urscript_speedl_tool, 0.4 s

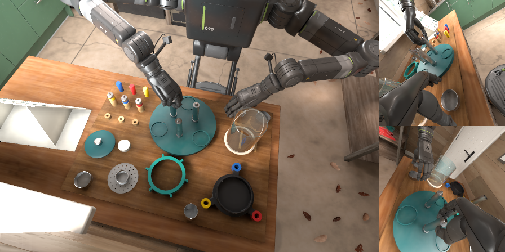R -56 625 417, 0 100 0, 75 0 -66, 16, tips 14 32 124, 24 62 125, 7 63 125, -10 40 59, -21 40 54. L 217 692 436, 0 100 0, 98 0 19, 96, tips 15 12 123, 21 -106 124, 4 -106 125, -13 -107 122, -28 -104 102. Base. Camera 755, 1 89 45, 100 -1 0

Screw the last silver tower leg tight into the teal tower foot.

speedl(in_tool([0.001, -0.001, 0.001, 0.00, 0.01, 1.41]), a=5) # right
rq_move(253) # right
set_thumb([0.003, -0.001, 0.001]) # right
set_index([0.000, 0.000, 0.000]) # right
set_middle([-0.001, -0.003, -0.001]) # right
set_ring([-0.001, 0.002, -0.003]) # right
set_little([-0.001, 0.003, -0.006]) # right
speedl(in_tool([-0.001, 0.001, 0.000, 0.00, 0.00, 0.00]), a=5) # left
rq_move(0) # left
set_thumb([0.000, 0.000, 0.000]) # left
set_index([0.000, 0.000, 0.000]) # left
set_middle([0.000, 0.000, 0.000]) # left
set_ring([0.000, 0.000, 0.000]) # left
set_little([0.000, 0.000, 0.000]) # left
set_base([0.000, 0.000, 0.000])
